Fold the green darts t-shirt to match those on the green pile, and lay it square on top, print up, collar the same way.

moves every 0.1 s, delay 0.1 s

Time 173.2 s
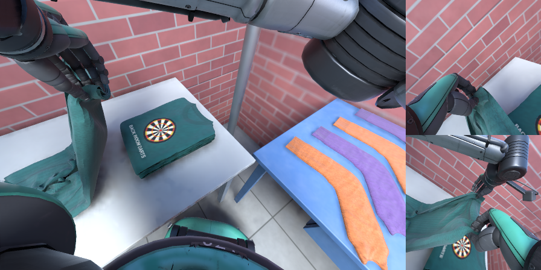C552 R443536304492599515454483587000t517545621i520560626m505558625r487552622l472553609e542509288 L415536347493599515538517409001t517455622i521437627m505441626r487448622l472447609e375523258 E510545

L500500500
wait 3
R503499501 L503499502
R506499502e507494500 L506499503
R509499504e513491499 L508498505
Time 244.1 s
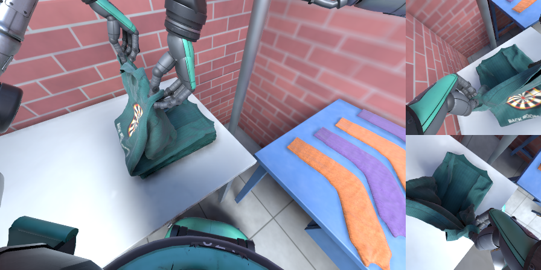C552 R473547315422551463546586521000t517548621i523560626m505556625r488552622l473553609e573509286 L442546363470592476428462442000t515458623i521443626m504445624r487450622l473448609e404532298 E510545

R523519514 L523519514497500503500
R521520513500502501500 L521521513497499504500
R520522511499503501500 L520522512497499504500
R519523510499503501500 L519523512498500504500
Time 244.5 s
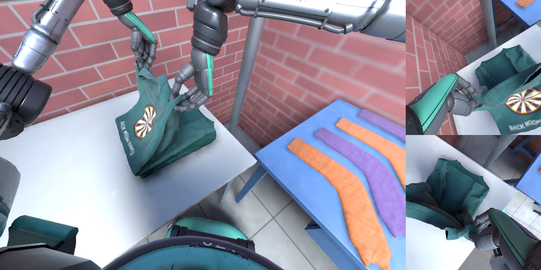C552 R481555320420549466545587519000t517548621i523560626m505556625r488552622l473553609e580514285 L450555369465589471431455443000t515458623i521443626m504445624r487450622l473448609e413533303 E510545

R517524510499502501500 L518524511498500504500
R515525509500502501500 L516525509497500504500
R514525508500503501500 L514524509497499504500
R512523507 L512524508497500504500
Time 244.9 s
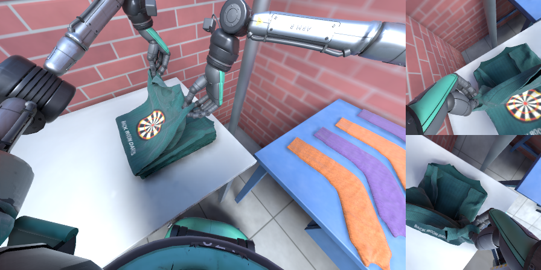C552 R487565324418547468544588517000t517548621i523560626m505556625r488552622l473553609e585520284 L457564372461586467434449445000t515458623i521443626m504446624r487450622l473448609e421535307 E510545

R511522505499502501500 L511523506497500504500
R509521505499502501500 L509521505497500503500
R508520504500502501500 L507520504498499503500
R506518503500502501500e505506498 L506518504498500503500
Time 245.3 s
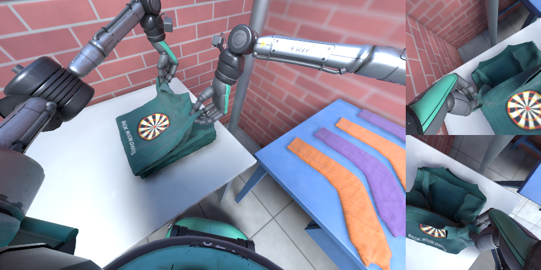C552 R491573326417546470543589515000t517548621i523560626m505556625r488552622l473553609e587525283 L460573375457583464437444447000t515458623i521443626m504446624r487450622l473448609e428536309 E510545

R505517502500502501500 L506517503498500503500
R504516501500502501500 L505515503498500503500
R504514501500502501500 L504514502498500503500
R504513501 L503513501498500503500
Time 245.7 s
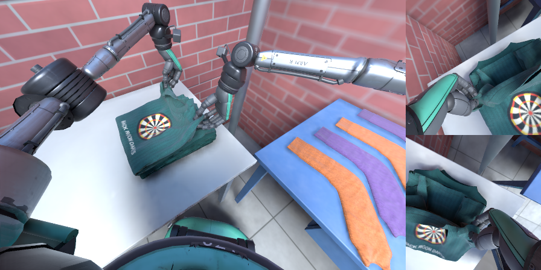C552 R493580327415545472542589514000t517548621i523560626m505556625r488552622l473553609e589527282 L462579376454580461439439449000t515458623i521443626m504446624r487450622l473448609e433537310 E510545

R503512502499501500500 L502512501498500502500
R502511501499501500500 L503511501498500502500
R502509500500501501500 L502509502499499502500
R502505500 L502505501
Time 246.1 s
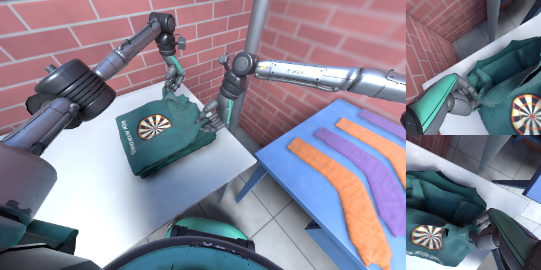C552 R494584328414544473542590513000t517548621i523560626m505556625r488552622l473553609e589529282 L463584376451577459441436450000t515458623i521443626m504446624r487450622l473448609e438538310 E510545

R501502500500501500500
hold
hold
hold
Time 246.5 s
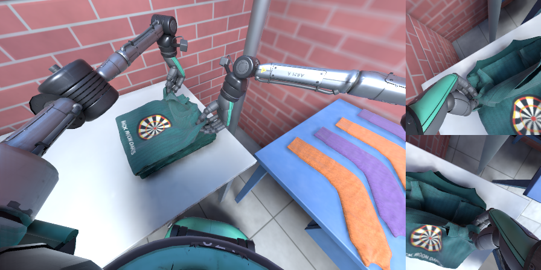C552 R494585328414544474542590513000t517548621i523560626m505556625r488552622l473553609e590530282 L463584376451577459442436450000t515458623i521443626m504446624r487450622l473448609e438538310 E510545

hold
L500500500499500500500
hold
hold
L500499499
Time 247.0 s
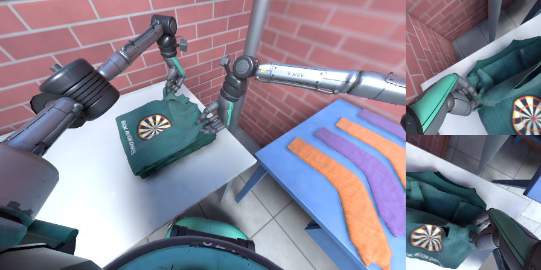C552 R494585328414544474542590513000t517548621i523560626m505556625r488552622l473553609e589530282 L463584376451577458442436450000t515458623i521443626m504446624r487450622l473448609e439538310 E510545

hold
hold
hold
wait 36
R501501501 L502501501
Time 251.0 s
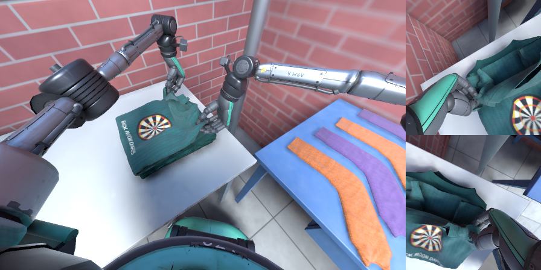C552 R494585328414544474542590513000t517548621i523560626m505556625r488552622l473553609e590530282 L463584376451577458442436450000t515458623i521443626m504446624r487450622l473448609e439538310 E510545

R503502502 L503502502501500499500
R505503503 L505503503501499499500
R506503503 L505504503501499499500
R506504504501499499500 L507504504501499498500
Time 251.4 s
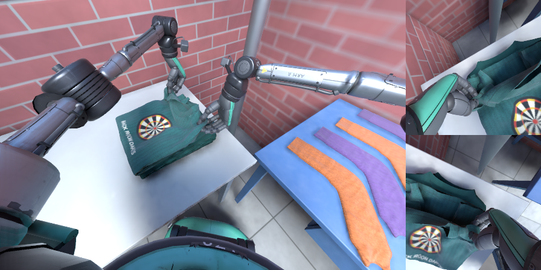C552 R495586329414544473542590513000t517548621i523560626m505556625r488552622l473553609e590530282 L465586377453578458441437449000t515458623i521443626m504446624r487450622l473448609e441538310 E510545

R506505504 L506505504502498498500
R506505504 L506505504502498498500
R506505503500500499500 L506506503502498498500
R506505504 L506505503503499497500
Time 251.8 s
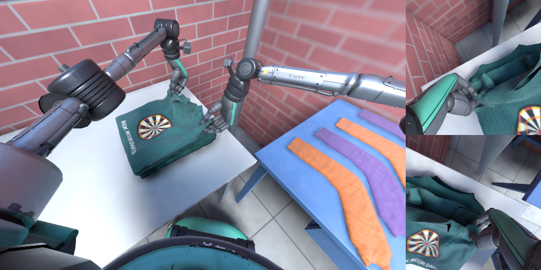C552 R498588331415545473543589514000t517548621i523560626m505556625r488552622l473553609e590531281 L468588379456580459441440446000t515458623i521443626m504446624r487450622l473448609e442538310 E510545

R506505503 L505505503503498497500
R505504503500500499500 L504504503503498497500
R504503502 L504505502503499497500
R503503502 L503504502502499497500
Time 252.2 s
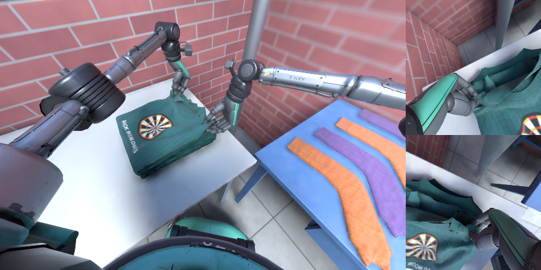C552 R500590332416546473544589514000t517548621i523560626m505556625r488552622l473553609e590532281 L470590380460583462440445443000t515458623i521443626m504445624r487450622l473448609e440540310 E510545

R503503501 L503503502502499498500
L502501501501499499500
hold
R500500500
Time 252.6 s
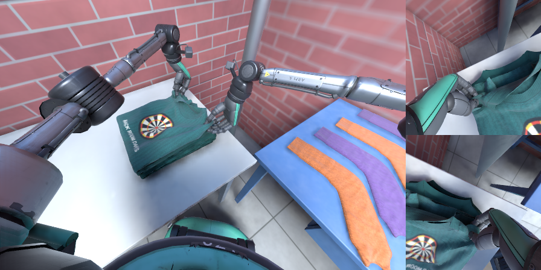C552 R501591332416546473544589514000t517548621i523560626m505556625r488552622l473553609e590532281 L471591381462585462439447441000t515458623i521443626m504445624r487450622l473448609e440541310 E510545

hold
L500500500
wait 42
Li499526488
L499499499t504472485i499519492m501507497r500498500l499497500
L499498499t501492496i500506497m500500499r500493500l500495500
L499498499t500505501i501500499m500497501r500492500l500495500
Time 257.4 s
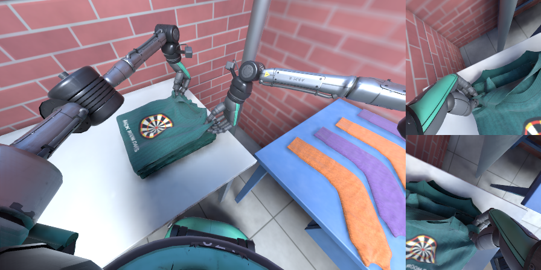C552 R501591332416546473544589514000t517548621i523560626m505556625r488552622l473553609e590532281 L470591380462585462439447441000t515459623i521443626m504445625r487448622l472446609e439541310 E510545

L499498499t500510502i500495500m500493501r500491500l500492500e497497500
Lt500508502i500497500m500496501r500496500l500495500e497496500
L499498499t500510500i500493500m500494500r500494500l500493500
Lt500502500i500499500m500499500r500498500l500497500
